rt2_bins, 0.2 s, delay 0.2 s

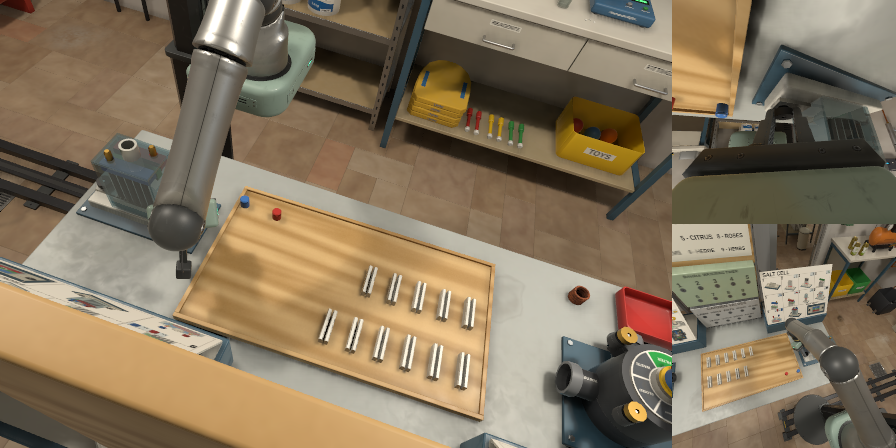R 85 -464 53, -34 59 -74, -87 -50 0, 25. Base. Camera 421 -898 757, -6 59 -81, 95 28 13

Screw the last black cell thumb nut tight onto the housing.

0 128 128 128 128 128 105 255 128 128 128
